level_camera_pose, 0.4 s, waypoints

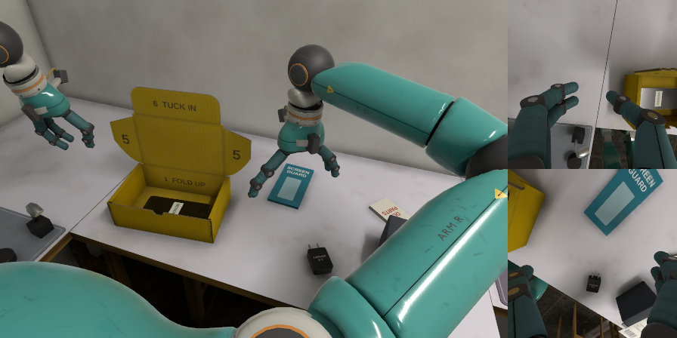R 91 425 496, -1 100 0, 91 1 42, 126, tips 0 -91 134, 12 90 136, -12 90 136. L -374 399 592, 14 96 26, 97 -8 -22, 40, tips 0 29 145, 12 -28 147, -12 -28 146. Base. Camera 537, 1 62 78, 100 -2 0
R523606374499600500591501542126t500500500i500500500m500500500 L406600398514596526597492478040t500500500i500500500m500500500 B500500500

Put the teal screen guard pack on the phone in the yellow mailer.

R530608391500600501564500577126 Li500499500
